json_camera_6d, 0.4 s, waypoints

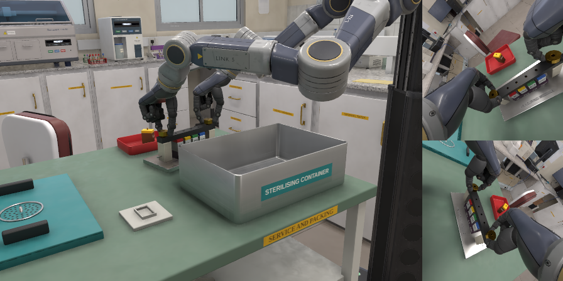R -9 -61 1040, 3 96 29, -100 2 4, 11, tips 14 29 124, 16 63 126, 7 45 63, -10 42 57, -22 41 52. L -121 -25 940, 4 96 29, 68 19 -70, 8, tips 21 -31 124, 15 -64 126, 7 -44 63, -10 -41 57, -22 -41 51. Base. Camera 347, -3 -95 -30
{"right": {"position": [-0.009, -0.061, 1.040], "rotation": [-0.030, 0.293, -0.956, -0.999, 0.018, 0.037], "gripper": 0.011, "thumb": [0.014, 0.029, 0.124], "index": [0.016, 0.063, 0.126], "middle": [0.007, 0.045, 0.063], "ring": [-0.010, 0.042, 0.057], "little": [-0.022, 0.041, 0.052]}, "left": {"position": [-0.121, -0.025, 0.940], "rotation": [0.728, -0.226, 0.647, 0.685, 0.189, -0.704], "gripper": 0.008, "thumb": [0.021, -0.031, 0.124], "index": [0.015, -0.064, 0.126], "middle": [0.007, -0.044, 0.063], "ring": [-0.010, -0.041, 0.057], "little": [-0.022, -0.041, 0.051]}, "base": [0.000, 0.000, 0.000]}

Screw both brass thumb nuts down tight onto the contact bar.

{"right": {"position": [-0.009, -0.062, 1.041], "rotation": [-0.463, 0.277, -0.842, -0.886, -0.116, 0.449], "gripper": 0.000, "thumb": [0.019, 0.041, 0.121], "index": [0.017, 0.051, 0.122], "middle": [0.007, 0.045, 0.063], "ring": [-0.010, 0.042, 0.056], "little": [-0.022, 0.042, 0.050]}, "left": {"position": [-0.124, -0.025, 0.936], "rotation": [0.952, -0.117, 0.283, 0.305, 0.278, -0.911], "gripper": 0.000, "thumb": [0.012, -0.040, 0.121], "index": [0.018, -0.049, 0.121], "middle": [0.007, -0.045, 0.063], "ring": [-0.010, -0.042, 0.056], "little": [-0.022, -0.042, 0.050]}, "base": [0.000, 0.000, 0.000]}
